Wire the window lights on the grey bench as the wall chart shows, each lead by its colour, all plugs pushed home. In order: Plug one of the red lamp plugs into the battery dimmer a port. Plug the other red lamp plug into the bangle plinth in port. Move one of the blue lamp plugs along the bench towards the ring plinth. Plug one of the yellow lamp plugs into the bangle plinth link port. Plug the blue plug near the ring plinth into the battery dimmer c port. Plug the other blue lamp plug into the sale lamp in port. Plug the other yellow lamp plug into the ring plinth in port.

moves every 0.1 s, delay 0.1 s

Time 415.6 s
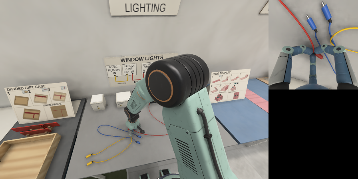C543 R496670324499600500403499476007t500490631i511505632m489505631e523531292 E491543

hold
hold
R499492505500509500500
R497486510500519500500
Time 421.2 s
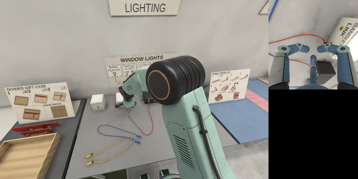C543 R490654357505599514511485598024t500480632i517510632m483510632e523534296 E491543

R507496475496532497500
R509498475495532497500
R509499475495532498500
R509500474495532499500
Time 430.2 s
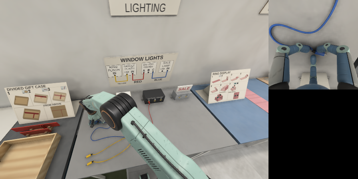C543 R425677341500600500406500535023t500481632i517509633m483510633e486569297 E491543

R500499499
R500497499
R500493498
R501488497
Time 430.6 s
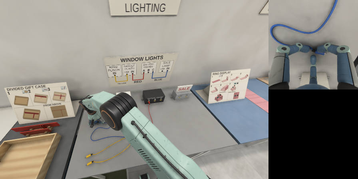C543 R425676340500600500406500535024t500480632i517510633m483510633e486568297 E491543

R501480496
R501473495
R503471483501497499500
R505474468502493499500
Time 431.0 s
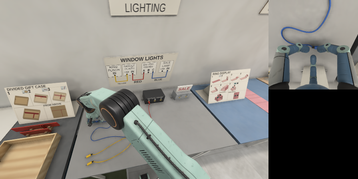C543 R426666338500600501406500534024t500480632i517510633m483510633e488562295 E491543

R506480458503489499500
R507487453504486498500
R507492452505485498500
R507494451505485499500
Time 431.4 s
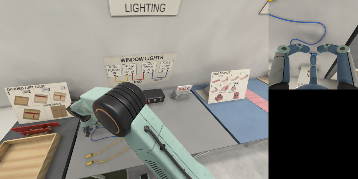C543 R429658319501600507401500517024t500480632i517510633m483510633e492547284 E491543

R507496450505485499500
R507497450505485499500
R507497451505486500500
R508498452505486500500
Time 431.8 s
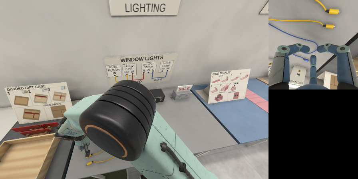C543 R432657297499599516400500494024t500480632i517510633m483510633e494536272 E491543

R508499452504485500500
R507500454504486501500
R506501461503489501500
R504502471502493500500
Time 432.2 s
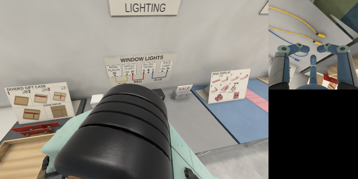C543 R436656277493597522404500473024t500480632i517510633m483510633e497530262 E491543

R502502485501497500500
R501501495500499500500
hold
hold
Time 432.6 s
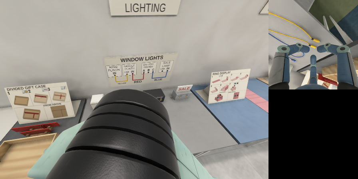C543 R437657271492597523405500468024t500480632i517510633m483510633e497529258 E491543

R500515508500494500500
R501530514500489500500
R501536514500490500500
R500536509500492500500
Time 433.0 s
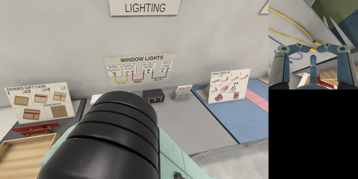C543 R437665275490597522409500459024t500480632i517510633m483510633e494532260 E491543

R500530504
R500519502500499501500
R501510501
R500503500
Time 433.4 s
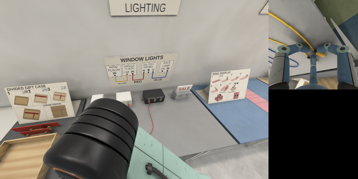C543 R437676277489597521411500454023t500480632i516510631m483510633e487539264 E491543

hold
Ri502500502
Rt500505500i498498502m505497500
R500500501500500499500
R499500502498500498500i498498502
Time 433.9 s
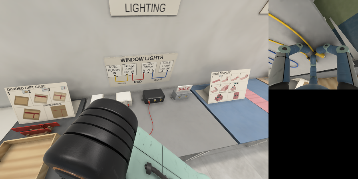C543 R437677277488597521411499454018t500483632i514509631m485509633e487540264 E491543

R499501502494500497500t500504500i497498501m505497499
R500502501490500495500i496498501m505497500
R500503501487500493500t500504500i500500501m500499500
R500503500487500493500t500500499i499499499m502499499
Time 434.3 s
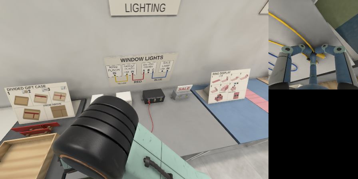C543 R437677277495599510411500454009t500488632i511506633m490506633e487541266 E491543

R499502500491500496500t500502499i496498498m505498497
R499500499t500502499i495497498
R501497499t500503499
R501491500t500501500i497499499m503499499
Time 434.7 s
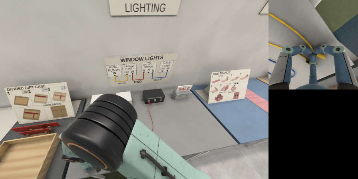C543 R437677276500600500411500454005t500489632i510505632m491504632e486543270 E491543

R500481500
R500475500
R500482500t500501499
R500494500
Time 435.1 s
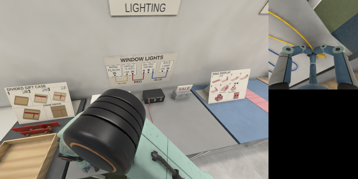C543 R437669277499600500411499454005t500489632i510505632m490504633e490539268 E491543

hold
hold
hold
R510489504500508500500
